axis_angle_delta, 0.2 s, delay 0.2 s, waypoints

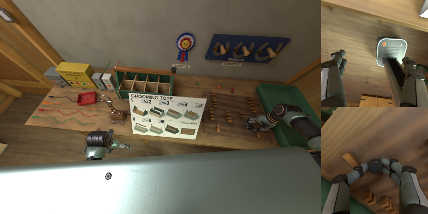R 327 -637 34, 0 0 -100, 70 72 0, 30, tips 0 -24 146, 12 23 147, -12 24 147. L 251 254 29, 0 0 -100, 0 -100 0, 126, tips 0 75 145, 12 -74 147, -12 -74 147. Base. Camera 118 -6 742, 50 -3 -87, -6 -100 0

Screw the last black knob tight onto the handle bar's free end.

right position: -0.1 0.0 0.0; rotation: 0.84 0.03 -0.54 0.4; gripper: 1.4; thumb: 0.0 0.3 -0.1; index: 0.0 -0.2 -0.1; middle: 0.0 -0.1 0.0
left position: 0.0 0.0 0.0; rotation: -0.96 -0.29 0.01 0.4
base: 0.0 0.0 0.0
